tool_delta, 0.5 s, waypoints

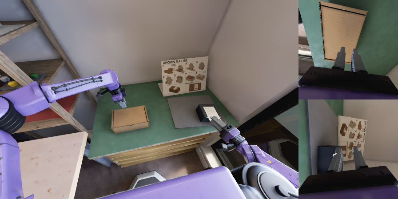R 385 531 300, -40 11 91, -23 -97 2, 30. L -162 492 393, 14 99 3, -20 0 98, 20. Base. Head -11 49. Camera 664, 0 75 66, 100 0 0

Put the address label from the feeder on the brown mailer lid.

R463444470500475524500 L501500500 B500500500
